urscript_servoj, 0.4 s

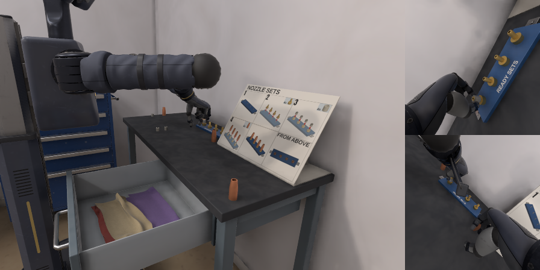R joints 94 35 -100 115 53 -73 80, 528 -73 888, 0 0 -100, 99 13 0, 17, tips 15 24 124, 15 69 125, 6 44 74, -10 41 66, -21 39 60. L joints 96 22 -118 83 43 -52 63, 697 117 846, 26 30 -92, -93 33 -15, 3, tips 15 -35 124, 16 -60 125, 7 -45 62, -10 -43 56, -22 -42 51. Torso joints 612. Base. Camera 4 -938 1147, 52 80 -30, 84 -54 3
servoj([1.6336, 0.6178, -1.7381, 2.0088, 0.9165, -1.2687, 1.3998]) # right
rq_move(209) # right
set_thumb([0.015, 0.024, 0.124]) # right
set_index([0.015, 0.069, 0.125]) # right
set_middle([0.006, 0.044, 0.074]) # right
set_ring([-0.010, 0.041, 0.066]) # right
set_little([-0.021, 0.039, 0.060]) # right
servoj([1.6834, 0.3861, -2.0563, 1.4418, 0.7421, -0.9149, 1.1027]) # left
rq_move(248) # left
set_thumb([0.015, -0.035, 0.124]) # left
set_index([0.016, -0.060, 0.125]) # left
set_middle([0.007, -0.045, 0.062]) # left
set_ring([-0.010, -0.043, 0.056]) # left
set_little([-0.022, -0.042, 0.051]) # left
set_torso([0.612])
set_base([0.000, 0.000, 0.0000])

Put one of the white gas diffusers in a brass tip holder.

servoj([1.6337, 0.6190, -1.7383, 2.0092, 0.9163, -1.2682, 1.3991]) # right
rq_move(210) # right
set_thumb([0.014, 0.024, 0.124]) # right
set_ring([-0.010, 0.040, 0.066]) # right
servoj([1.6741, 0.3838, -2.0566, 1.4398, 0.7312, -0.9147, 1.1105]) # left
rq_move(255) # left
set_thumb([0.017, -0.050, 0.118]) # left
set_index([0.018, -0.044, 0.119]) # left
set_middle([0.007, -0.044, 0.063]) # left
set_ring([-0.010, -0.044, 0.055]) # left
set_little([-0.021, -0.041, 0.051]) # left
set_base([0.000, 0.000, -0.0004])
